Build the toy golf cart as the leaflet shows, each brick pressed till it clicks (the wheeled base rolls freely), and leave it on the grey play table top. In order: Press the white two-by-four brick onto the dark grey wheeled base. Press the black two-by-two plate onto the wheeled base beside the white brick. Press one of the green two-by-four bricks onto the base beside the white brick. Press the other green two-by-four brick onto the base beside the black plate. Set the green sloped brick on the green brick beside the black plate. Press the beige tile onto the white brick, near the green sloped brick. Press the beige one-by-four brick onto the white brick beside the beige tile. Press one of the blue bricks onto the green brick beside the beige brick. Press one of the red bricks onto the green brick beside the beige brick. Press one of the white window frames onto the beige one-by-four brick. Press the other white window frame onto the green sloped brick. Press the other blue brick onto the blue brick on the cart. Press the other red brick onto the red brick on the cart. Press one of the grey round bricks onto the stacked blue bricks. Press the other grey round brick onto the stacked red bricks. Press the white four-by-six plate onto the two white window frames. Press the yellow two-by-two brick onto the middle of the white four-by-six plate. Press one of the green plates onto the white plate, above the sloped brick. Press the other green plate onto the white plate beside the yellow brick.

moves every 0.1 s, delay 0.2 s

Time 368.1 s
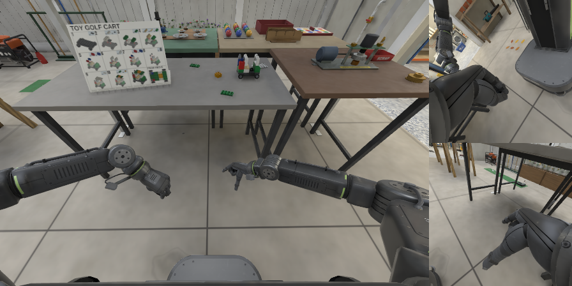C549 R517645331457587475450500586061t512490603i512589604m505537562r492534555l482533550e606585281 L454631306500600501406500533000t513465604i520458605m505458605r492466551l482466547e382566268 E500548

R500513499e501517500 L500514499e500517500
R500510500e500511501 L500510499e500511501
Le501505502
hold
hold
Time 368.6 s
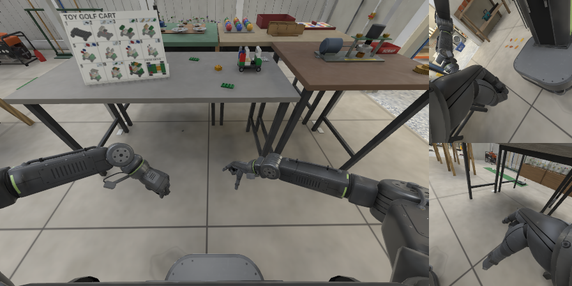C549 R517643331457587475450500587061t512490603i512589604m505537562r492534555l482533550e606583281 L454629306500600501406500533000t513465604i520458605m505458605r492466551l482466547e381564268 E500548

hold
E505490
E515468
E526442
E532429
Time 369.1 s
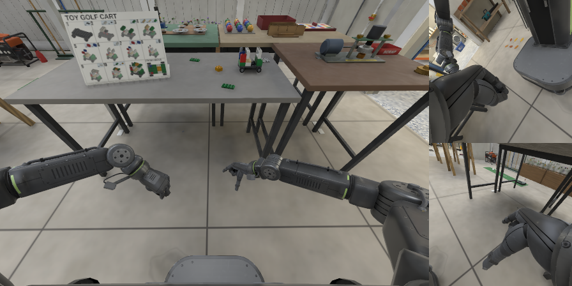C545 R520645330456587476453500588061t512490603i512589604m505537562r492534555l482533550e608585276 L456631307500600501407500536000t513465604i520458605m505458605r492466551l482466547e383565271 E502544

E527439
R500500499
hold
hold
hold
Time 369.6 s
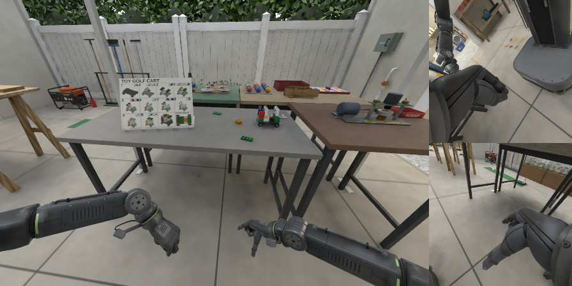C531 R531650324454587482463500593061t512490603i512589604m505537562r492534555l482533550e612590261 L465636309500600501411500547000t513465604i520458605m505458605r492466551l482466547e388571281 E508530

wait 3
R500501499 L500501499
R500504499e500505500 L500505499e501507500
R500510499e500511500 L500510499e501512500
R500516499e500517500 L501516500e501518500
R500521499e499522500 L501521500e501522501
